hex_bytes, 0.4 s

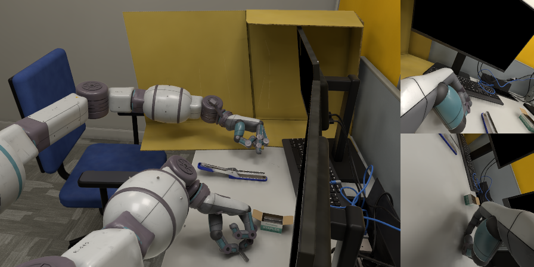R 105 663 648, 29 82 -50, 91 -7 41, 0, tips 24 46 133, 28 69 136, 9 55 82. L 203 617 1065, 21 51 -83, -98 18 -13, 0, tips 29 -54 100, 26 -59 153, 8 -54 93. Camera 671, 0 46 89, 100 -1 0

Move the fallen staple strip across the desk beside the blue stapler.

7AC80B784800800800FFD8008008007F980F80C8007FF8267FF8007FF800800800FFF800800800800800800800800800
